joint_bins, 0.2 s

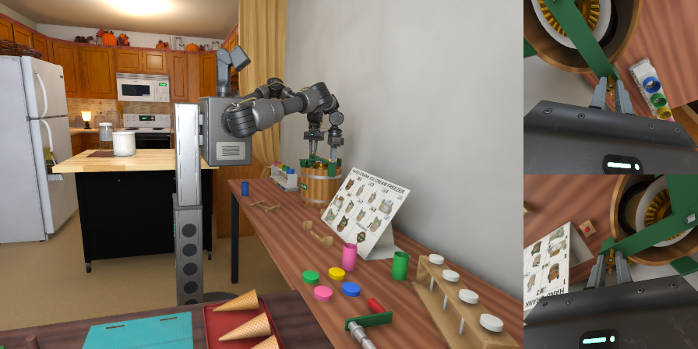R joints 108 -11 -116 51 -78 32 171, 612 -7 266, 0 0 -100, 34 94 0, 18. L joints 118 16 -137 75 -58 35 -169, 631 247 266, 0 0 -100, -68 73 0, 16. Torso joints 782. Base. Camera -203 -1322 519, 31 93 -22, 95 -31 3

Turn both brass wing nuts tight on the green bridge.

133 129 117 139 142 136 64 111 122 132 144 124 111 120 195 111 128 128 128 128
